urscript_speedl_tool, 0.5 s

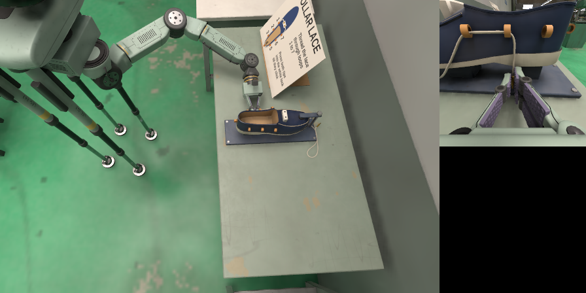R 159 984 524, 9 24 -96, -100 0 -10, 5. Base. Camera 1024, 0 93 36, 100 0 0

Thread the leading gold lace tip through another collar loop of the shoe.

speedl(in_tool([-0.002, 0.016, -0.009, -0.18, 0.13, 0.04]), a=5)
rq_move(255)
set_base([0.000, 0.000, 0.000])
